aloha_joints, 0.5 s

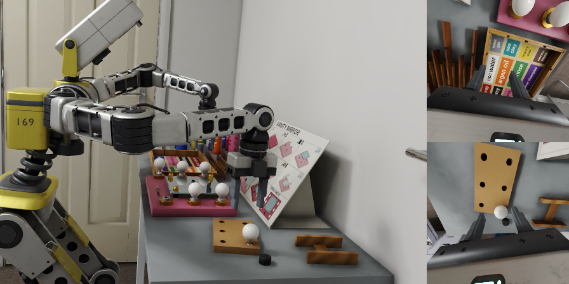R joints 90 59 -83 78 -91 97 -82, 498 -391 111, -1 0 -100, 98 19 0, 58. L joints 112 41 -114 87 -73 82 -48, 499 229 123, -1 0 -100, -100 -2 1, 52. Torso joints 311. Base. Camera 205 -1303 430, 21 96 -18, 98 -19 8
[1.955, 0.713, -1.993, 1.515, -1.269, 1.435, -0.835, 0.47, 1.563, 1.023, -1.441, 1.357, -1.595, 1.695, -1.431, 0.52, 0.311, 0.000, 0.000, 0.000]

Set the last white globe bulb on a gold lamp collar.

[1.955, 0.713, -1.993, 1.515, -1.269, 1.435, -0.835, 0.47, 1.523, 1.020, -1.449, 1.269, -1.617, 1.642, -1.586, 0.52, 0.311, 0.000, 0.000, 0.000]
